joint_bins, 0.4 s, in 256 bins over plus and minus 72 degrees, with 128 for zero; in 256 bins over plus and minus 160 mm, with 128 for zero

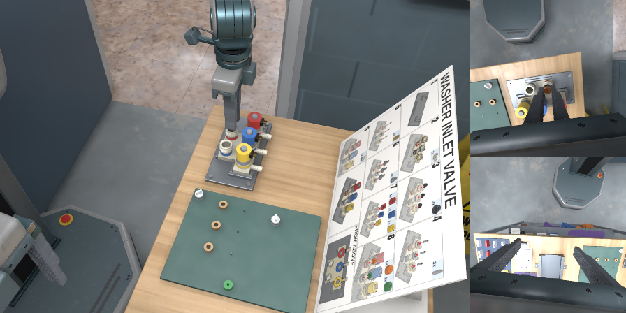R joints 100 56 -82 125 -75 101 -110, 476 -277 238, 0 0 -100, 0 100 0, 128. L joints 84 54 -89 117 -95 88 -111, 530 281 74, 0 0 -100, -10 100 0, 16. Torso joints 720. Camera 777 -346 776, -23 59 -78, 93 36 0

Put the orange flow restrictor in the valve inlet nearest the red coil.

128 128 128 128 128 128 128 255 128 128 128 128 128 128 128 28 128
